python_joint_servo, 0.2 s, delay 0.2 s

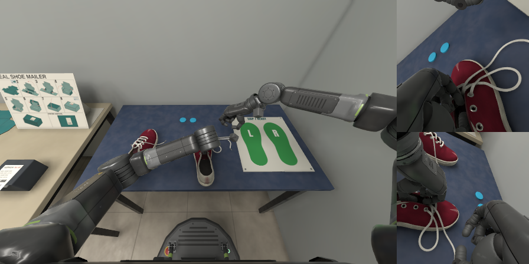R joints 100 46 -108 93 114 -44 -24, 510 -143 159, -8 4 -100, 47 88 -1, 6, tips 18 32 106, 18 62 108, 6 44 74, -10 40 66, -21 39 60. L joints 54 9 -69 101 17 -104 74, 453 -24 71, -6 4 -100, -99 -12 5, 4, tips 17 -34 106, 18 -61 108, 6 -44 74, -10 -40 66, -21 -39 60. Torso joints 275. Base. Head 0 46. Camera 100 -2 602, 66 0 -76, 0 -100 0
right.servo_j([1.753, 0.800, -1.877, 1.619, 1.987, -0.775, -0.427])
right.gripper.move(0.006)
right.move_thumb(0.018, 0.032, 0.106)
right.move_index(0.018, 0.062, 0.108)
right.move_middle(0.006, 0.044, 0.074)
right.move_ring(-0.010, 0.040, 0.066)
right.move_little(-0.021, 0.039, 0.060)
left.servo_j([0.939, 0.153, -1.198, 1.758, 0.300, -1.817, 1.298])
left.gripper.move(0.004)
left.move_thumb(0.017, -0.034, 0.106)
left.move_index(0.018, -0.061, 0.108)
left.move_middle(0.006, -0.044, 0.074)
left.move_ring(-0.010, -0.040, 0.066)
left.move_little(-0.021, -0.039, 0.060)
torso.move(0.275)
base.move(0.000, 0.000, 0.000)
head.move(-0.001, 0.800)

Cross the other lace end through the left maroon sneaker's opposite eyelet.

right.servo_j([1.752, 0.800, -1.877, 1.617, 1.988, -0.775, -0.428])
right.move_middle(0.006, 0.044, 0.073)
right.move_ring(-0.010, 0.041, 0.066)
right.move_little(-0.021, 0.040, 0.060)
left.servo_j([0.919, 0.158, -1.202, 1.750, 0.288, -1.798, 1.308])
left.move_index(0.018, -0.060, 0.108)
left.move_middle(0.006, -0.044, 0.075)
left.move_little(-0.021, -0.039, 0.059)
